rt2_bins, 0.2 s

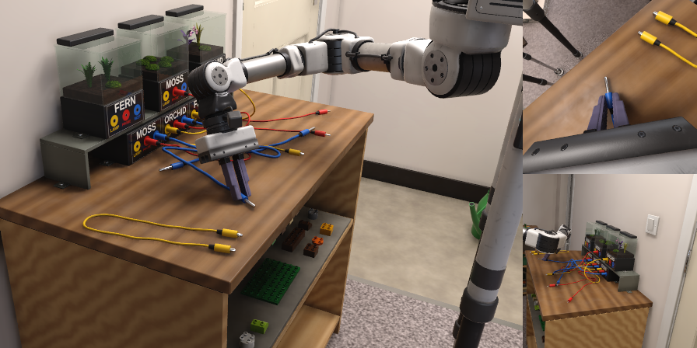R 577 170 16, -45 24 -86, 48 88 -1, 11. Camera 166 1032 525, 35 -83 -44, -91 -42 5

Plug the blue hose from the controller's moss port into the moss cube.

0 129 127 142 128 128 126 254
